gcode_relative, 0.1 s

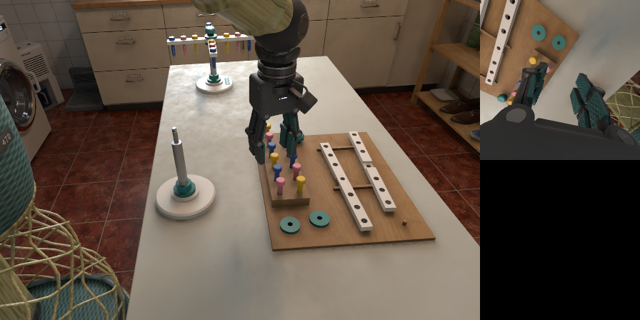R 730 -78 189, -1 0 -100, -96 -27 1, 54. Base. Camera 624 -602 573, 6 78 -62, 99 -10 -2

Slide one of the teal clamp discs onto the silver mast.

G91 G1 X16.9 Y-6.7 Z-12.4 A0.1 B-0.1 C-0.4 S53.7
